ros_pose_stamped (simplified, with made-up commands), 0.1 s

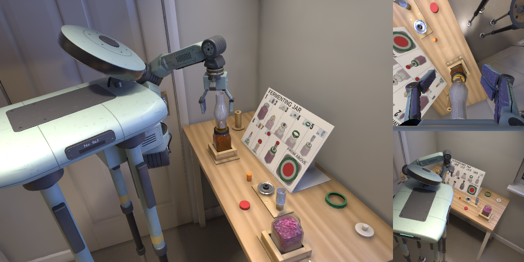R 501 -67 295, 0 0 -100, -63 78 0, 95. Base. Camera -134 -778 772, 51 69 -51, 77 -63 -9
pose: {position: {x: 0.5011, y: -0.0674, z: 0.2946}, orientation: {x: 0.335, y: -0.942, z: 0.000, w: 0.001}}
gripper: {position: 0.0953}
base: {forward: 0.0000, left: 0.0000, turn_left: 0.000}

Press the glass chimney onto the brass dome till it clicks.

finished: true
